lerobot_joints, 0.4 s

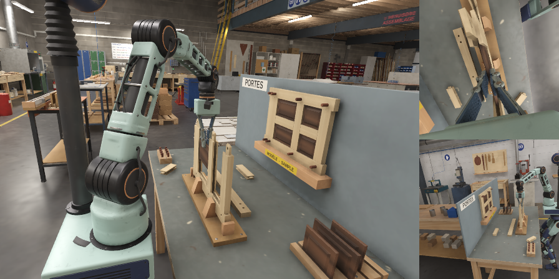R joints -48 21 1 90 -3 72 -40, 360 355 253, 0 -7 -100, -100 0 0, 7. Torso joints 324. Base. Camera 71 -552 564, 30 91 -30, 95 -30 4
{"j1.pos": -48.1, "j2.pos": 20.7, "j3.pos": 0.7, "j4.pos": 89.9, "j5.pos": -3.1, "j6.pos": 72.4, "j7.pos": -40.1, "grip.pos": 5, "t1.pos": 324.5, "forward.pos": 0.0, "left.pos": 0.0, "turn_left.pos": 0.0}

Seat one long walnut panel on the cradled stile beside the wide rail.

{"j1.pos": -47.7, "j2.pos": 24.3, "j3.pos": 1.2, "j4.pos": 96.1, "j5.pos": -3.6, "j6.pos": 62.6, "j7.pos": -39.4, "grip.pos": 0, "t1.pos": 324.6, "forward.pos": -0.2, "left.pos": 0.1, "turn_left.pos": 0.0}
